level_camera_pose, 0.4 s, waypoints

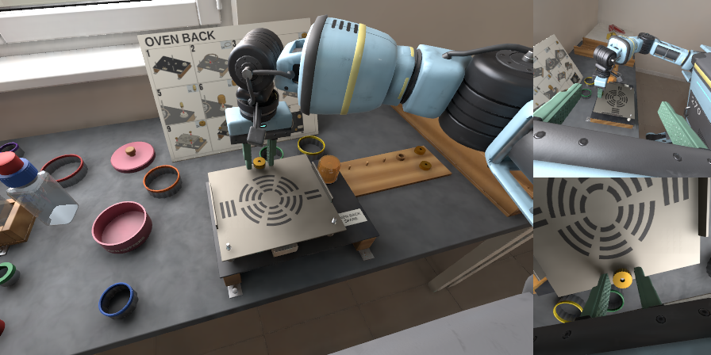R -15 377 378, 0 100 0, -98 0 -22, 35. L -296 65 235, 92 33 24, 25 0 -97, 110. Base. Head -14 49. Camera 1285, 0 75 66, 100 0 0
R496594344500600500402500478035 L426516309592533524525500403110 B500500500 E500500

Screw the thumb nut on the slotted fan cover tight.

R496594344500600500445500417035
